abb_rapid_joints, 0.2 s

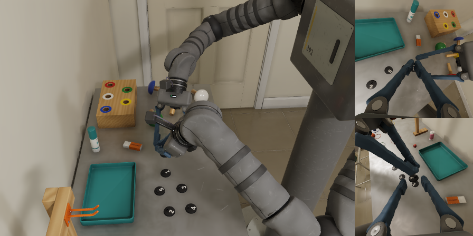R joints 51 36 -67 108 -128 55 -22, 524 35 93, 26 72 -64, 94 -34 -1, 43. L joints 38 34 -40 114 -149 93 -5, 541 69 115, 32 -53 -78, -56 -78 30, 1. Camera 579 696 758, -10 -76 -65, -99 13 0
T_ROB_R: MoveAbsJ [51.2,35.9,-67.4,108.4,-128.5,55.5,-22.1], vmax, fine, tool0;
T_ROB_R: g_MoveTo 42.8;
T_ROB_L: MoveAbsJ [38.2,34.1,-40.4,113.7,-149.0,92.6,-4.8], vmax, fine, tool0;
T_ROB_L: g_MoveTo 1.2;

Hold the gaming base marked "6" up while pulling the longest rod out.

T_ROB_R: MoveAbsJ [51.6,33.1,-68.0,106.0,-129.7,55.4,-21.6], vmax, fine, tool0;
T_ROB_R: g_MoveTo 40.4;
T_ROB_L: MoveAbsJ [38.2,34.1,-40.3,113.7,-148.9,92.5,-4.8], vmax, fine, tool0;
T_ROB_L: g_MoveTo 0.1;
